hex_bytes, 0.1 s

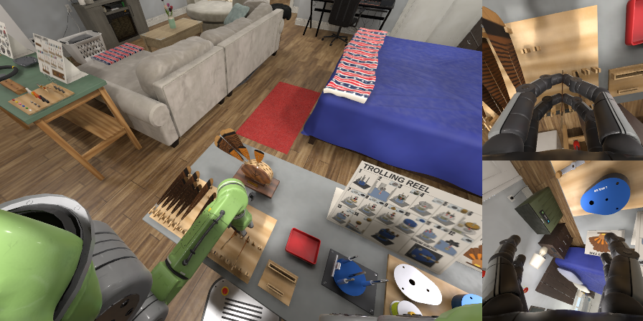R 773 529 -87, 64 77 -2, -50 44 75, 126, tips 18 -74 147, 18 74 147, -18 74 147, -18 -74 147. L -4 692 230, 8 100 2, 74 -5 -67, 0, tips 18 5 145, 18 -6 146, -18 -6 145, -18 5 145. Base. Head 12 52. Camera 805, 0 79 62, 100 0 0

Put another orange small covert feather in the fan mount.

8008008008008008000008008008008008008008008008008008008008838257D57D28488D8FFF800800800800800800800800800800800800800800800800800
